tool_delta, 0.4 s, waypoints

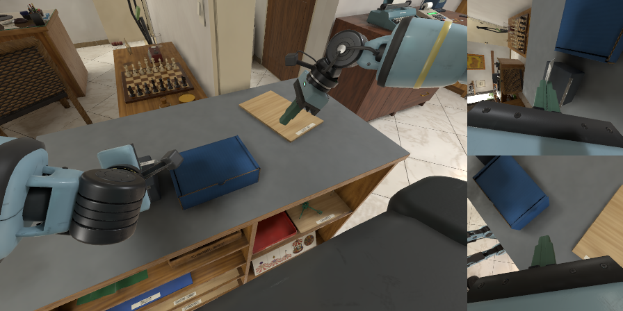R 141 352 464, -46 89 3, 6 0 100, 0. L -210 342 285, -30 58 76, 20 81 -54, 0. Base. Head -24 47. Camera 1365, 0 73 68, 100 0 0

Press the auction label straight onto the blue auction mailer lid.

R557492568510495482500 L658493520500496497500 B500500500
